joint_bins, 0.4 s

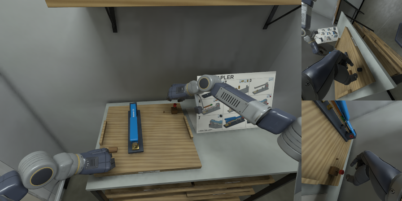R joints 27 82 -87 61 100 -45 -71, 676 -65 130, 52 -3 -85, 5 100 0, 18, tips 15 24 124, 15 69 125, 6 44 74, -10 40 66, -21 39 60. L joints 106 69 -115 134 71 -45 -58, 330 209 69, 43 10 -90, -24 97 0, 16, tips 15 -25 124, 15 -68 125, 6 -44 74, -10 -40 66, -22 -39 60. Torso joints 562. Base. Camera 117 9 611, 75 7 -66, 10 -100 0

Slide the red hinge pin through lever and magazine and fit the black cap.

128 124 128 124 125 131 122 46 128 128 128 128 128 128 128 128 128 128 128 128 128 128 128 128 128 128 128 128 128 128 40 128 128 128 128 128 128 128 128 128 128 128 128 128 128 128 128 128 128 128
